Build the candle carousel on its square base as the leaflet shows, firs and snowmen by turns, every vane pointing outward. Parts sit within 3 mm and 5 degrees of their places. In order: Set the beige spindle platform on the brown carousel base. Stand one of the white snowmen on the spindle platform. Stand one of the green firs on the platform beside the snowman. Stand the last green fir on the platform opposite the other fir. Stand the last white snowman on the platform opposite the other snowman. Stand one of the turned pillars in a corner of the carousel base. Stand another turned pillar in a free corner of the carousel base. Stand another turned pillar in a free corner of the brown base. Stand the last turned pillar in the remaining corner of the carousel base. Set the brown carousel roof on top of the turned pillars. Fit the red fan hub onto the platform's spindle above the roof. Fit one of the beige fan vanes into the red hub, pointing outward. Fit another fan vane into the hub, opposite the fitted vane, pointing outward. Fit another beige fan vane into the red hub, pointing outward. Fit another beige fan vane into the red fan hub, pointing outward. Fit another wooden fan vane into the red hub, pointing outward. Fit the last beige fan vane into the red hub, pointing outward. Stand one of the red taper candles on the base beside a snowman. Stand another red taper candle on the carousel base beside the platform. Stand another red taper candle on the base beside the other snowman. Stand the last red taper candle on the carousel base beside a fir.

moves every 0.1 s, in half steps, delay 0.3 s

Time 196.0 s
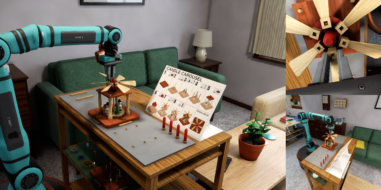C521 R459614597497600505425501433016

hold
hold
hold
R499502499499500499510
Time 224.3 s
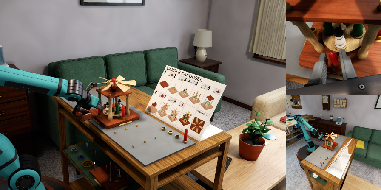C521 R447648579540564565585499448024

R489478474
R490462452500498500500
R502456438500494500500
R536466433500488500500
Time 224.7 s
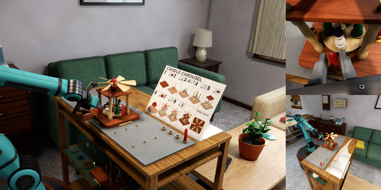C521 R447648579540564565585499448024

R573482440500484500500
R604498444498480501500
R622506447500476500514
R627508444500476500500
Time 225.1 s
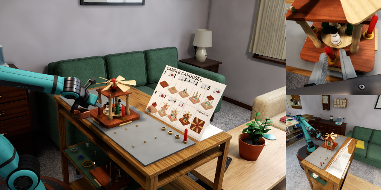C521 R446642570539564566587499450024

R627508445500476500500
R626506444500476500500
R624506444500476500500
R624508442500476500500
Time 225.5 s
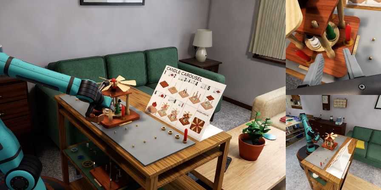C521 R464641562530564570592499461038

R623508443500476500500
R624508444500476500500
R623506445500476500500
R623506443502476500500
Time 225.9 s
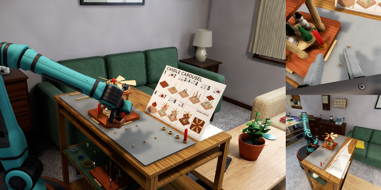C521 R484642553520565574597500474038

R621506446502476500500
R622506444500476500500
R622504447500476500500
R621504445500476500500
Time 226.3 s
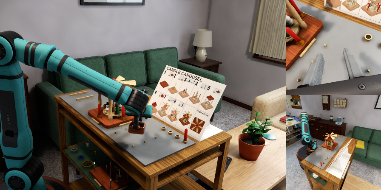C521 R504643544510565576599500488038

R621504445500476500500
R621506443500476500500
R621506445500476500500
R619508449500476500500
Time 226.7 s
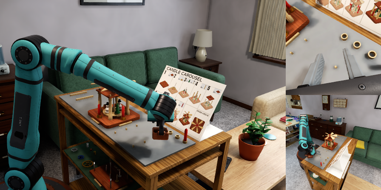C521 R524644535499565576600500501038

R612512457502478500500
R582520478502482498500
R549528501
R517524516500494498500
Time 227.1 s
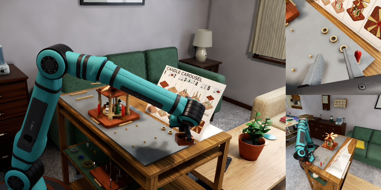C521 R544644526488565575599501515038

hold
hold
hold
R498502500
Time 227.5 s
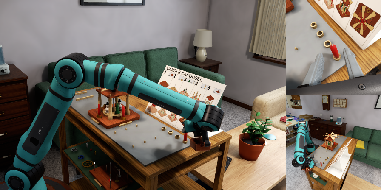C521 R555648524482564575597500523038

hold
hold
hold
R496498501
hold
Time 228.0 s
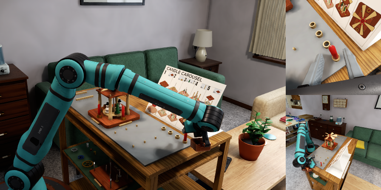C521 R555649525482564574597500523038

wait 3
R494508509
R491514519
R489524528
R490526533
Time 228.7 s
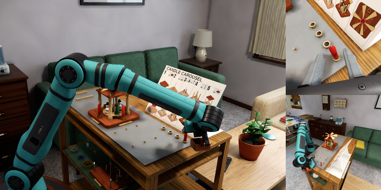C521 R555649525482564574597500523038

R491524529
R493518521
R495510511
R497506505
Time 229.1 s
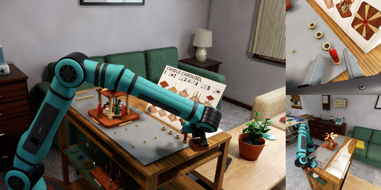C521 R554652528482564574597500523038

hold
R498500501500500500469
hold
hold
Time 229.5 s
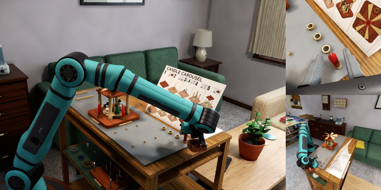C521 R554654531482564574597500523038

hold
hold
hold
R498482500
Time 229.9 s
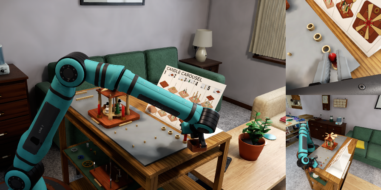C521 R554654531482564574597500523013

R492462498
R465446490500490500500
R433446480500480500500
R395466468502468500500
R370490459502460501500
R355508455500456500500
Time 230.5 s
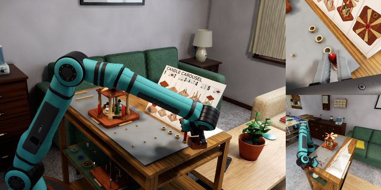C521 R553650531481564574597500524013

R351516453500452500500
R348518452500452500500
R348518450499450502500
R348516449499448502500
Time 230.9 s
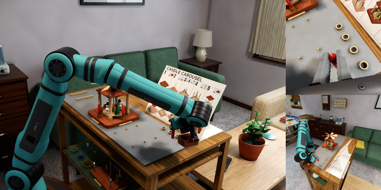C521 R535646525468564570591500542013

R347514449499444502500
R346514450500438500500
R348512450500434500500
R347508450499428498500
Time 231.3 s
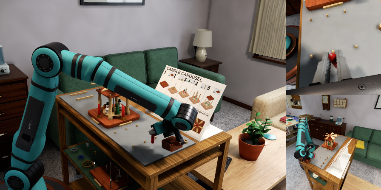C521 R511649517451564559577500564013

R348504450498422501500
R349502452498416501500
R353498452498410501500
R362496456500408500500
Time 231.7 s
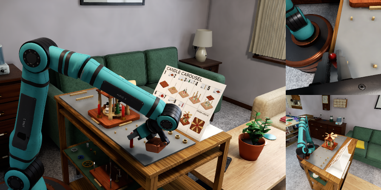C521 R487651509434564539551499586013

R372492459500406500500
R384490469500406500500
R393488479498406500500
R403486495498406500500
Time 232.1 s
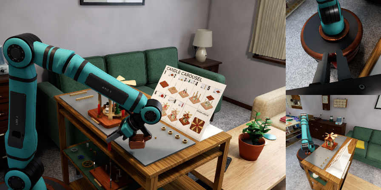C521 R463651502423564505506500600013

R411486507500406500500
R420484525500410500500
R429484541500414500500
R441484555500420500500
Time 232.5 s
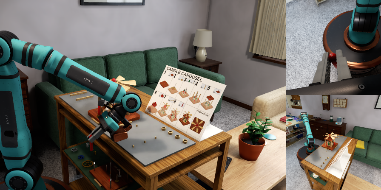C521 R446649498431564466455500589013

R451486562500428500500
R459486567503434500500
R465486574503440501500
R470486581503444501500
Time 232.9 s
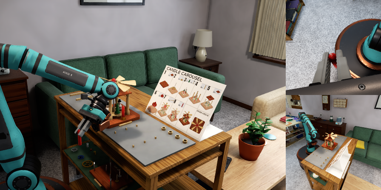C521 R434646503456564436418501557013

R474486587500446500500
R478486594500446500500
R480486599502448500500
R481486604502448500500
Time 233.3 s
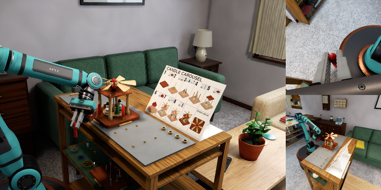C521 R428643515482564425403500524013

R481486610502446500500
R483484617500444502500
R484484629500440502500
R487484639502436502500
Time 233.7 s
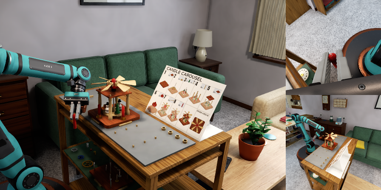C521 R425641530505564423400500494013

R495484649502436501500
R505484652502436501500
R520488654502440501500
R534490652500444500500
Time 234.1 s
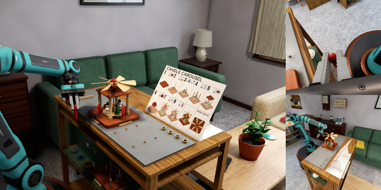C521 R422638550530564429408500461013

R552494648500452500500
R568498642501458499500
R584502632503466500500
R596506620503472500500
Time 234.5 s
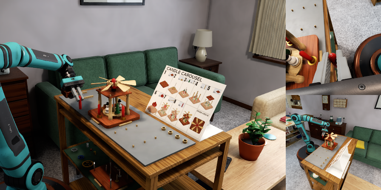C521 R424635574552564443427499432013

R602514603502480499500
R602522589502486499500
R581534564
R555546538
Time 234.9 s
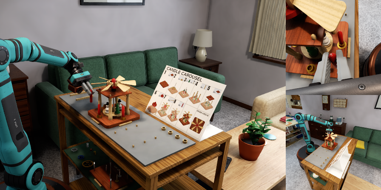C521 R436635595562564456442499418013

R527542516500498500500
R512530504
R504516500
hold
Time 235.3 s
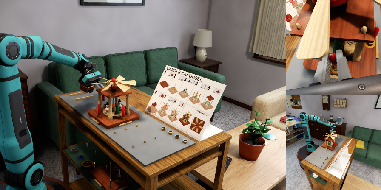C521 R450639608565564460448500415013

hold
R499502498
hold
hold
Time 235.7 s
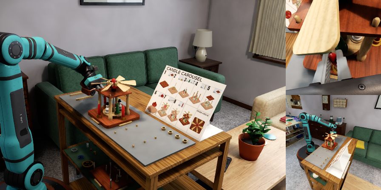C521 R451643608566564460448499415013

hold
hold
R501502497
R502502496
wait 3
R499506498
R497512499
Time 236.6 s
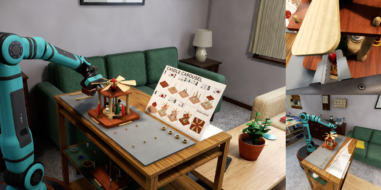C521 R451643608565564460448500415013

R497516499
R499518498
R499522498
R498526497
R498522497
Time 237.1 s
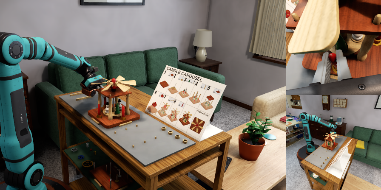C521 R451644608565564460448500415013

hold
hold
hold
R499504498500500500511
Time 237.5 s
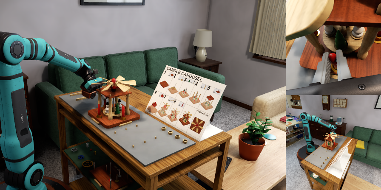C521 R451648608565564460448500415013

hold
hold
hold
hold
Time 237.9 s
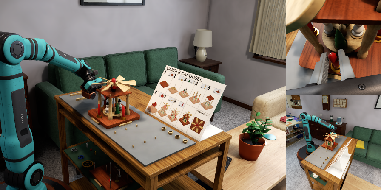C521 R451648608566564460448500415024

hold
hold
hold
hold
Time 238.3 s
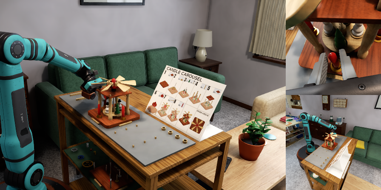C521 R451649608566564460448500415024

R490492504
R478480511
R462462523
R452448532
R449438543
R451430551
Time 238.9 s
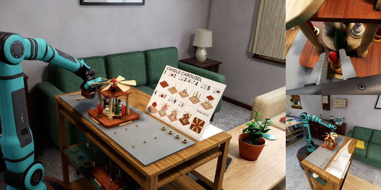C521 R450648609566564460448500415024

R456428555
R463430555500502500540
R471440548500500500540
R478454537500500500534
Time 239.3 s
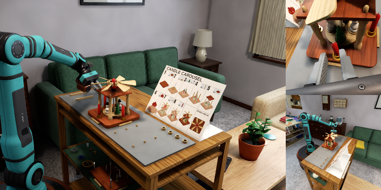C521 R442638615566564460448500414024

R487472520
R493486507
hold
hold
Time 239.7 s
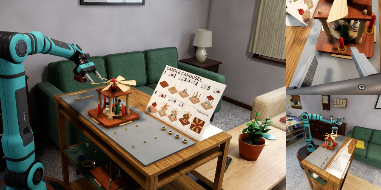C521 R437628624566564460448500415070

hold
hold
hold
hold
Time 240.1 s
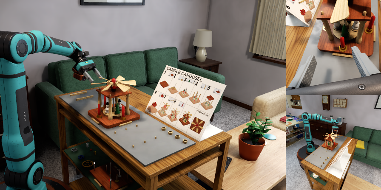C521 R436626625566564460448500415070

hold
hold
hold
hold
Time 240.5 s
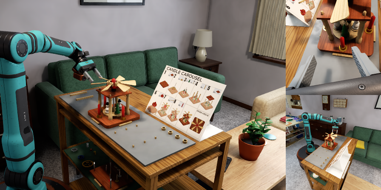C521 R436626625566564460448500415070

hold
hold
hold
hold
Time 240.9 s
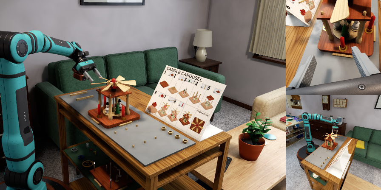C521 R436626625566564460448500415070

done
